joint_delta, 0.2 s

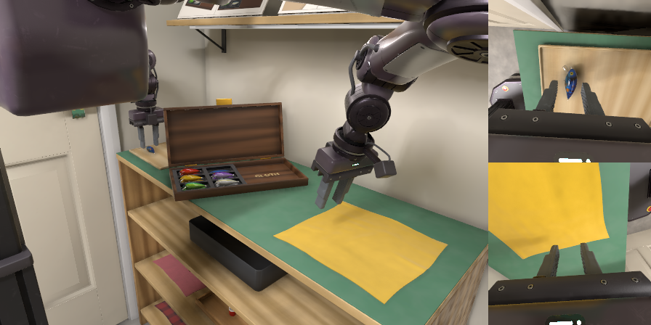R joints 64 70 -83 109 -61 -5 53, 428 -249 891, 9 28 -96, -95 32 0, 34. L joints 79 69 -109 80 -61 0 6, 446 475 837, 0 2 -100, 99 -11 0, 38. Torso joints 788. Base. Camera -128 -548 1202, 67 65 -36, 70 -71 1

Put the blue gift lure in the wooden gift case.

R500501500501500500500500 L480488498481522503498497 B500500500
